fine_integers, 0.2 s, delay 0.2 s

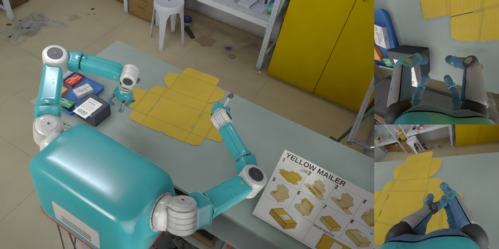R 691 -90 930, 78 37 -51, -23 -58 -78, 0, tips 0 20 113, 18 0 130, 0 23 129, -18 0 131. L 447 294 916, 1 31 -95, 70 -68 -21, 48, tips 0 31 122, 30 0 122, 0 -30 122, -31 0 122. Base. Camera -433 -501 2072, 61 31 -73, 53 -84 9
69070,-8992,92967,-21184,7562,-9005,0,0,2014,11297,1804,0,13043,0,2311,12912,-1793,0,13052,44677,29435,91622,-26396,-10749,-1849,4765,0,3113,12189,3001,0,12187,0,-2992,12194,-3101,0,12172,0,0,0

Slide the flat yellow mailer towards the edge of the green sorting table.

69056,-8980,92972,-21187,7564,-9001,0,0,2064,11256,1796,0,13043,0,2004,12835,-1737,0,13064,44874,29328,91841,-26400,-10742,-1871,4585,0,2954,12304,3011,0,12328,0,-3018,12334,-3018,0,12340,4,0,2
